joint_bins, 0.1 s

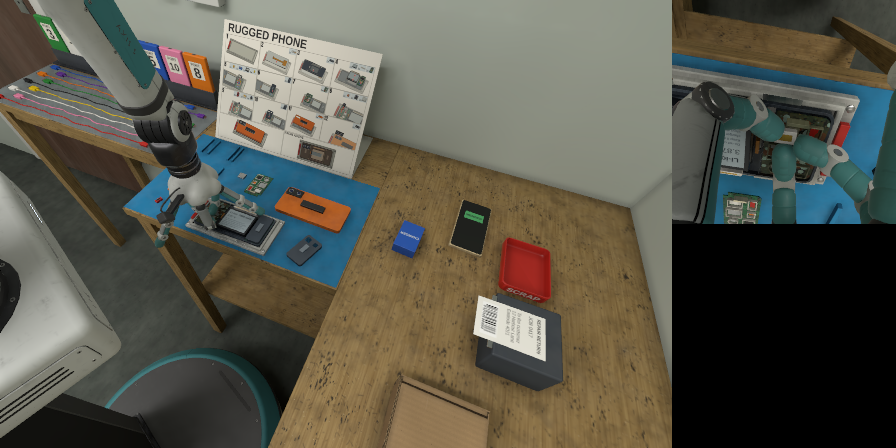R joints -27 34 133 -13 12 -28, 392 153 22, 4 -4 -100, 39 92 -2, 12, tips 0 -14 133, 109 -35 133, 9 13 133, -7 10 133, -108 -35 134. Torso joints 743. Base. Camera 235 -355 604, 47 40 -79, 69 -72 4

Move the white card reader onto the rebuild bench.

128 124 129 131 131 125 0 128 128 128 128 128 128 128 128 128 128 128 128 128 128 128 128 128 128 128
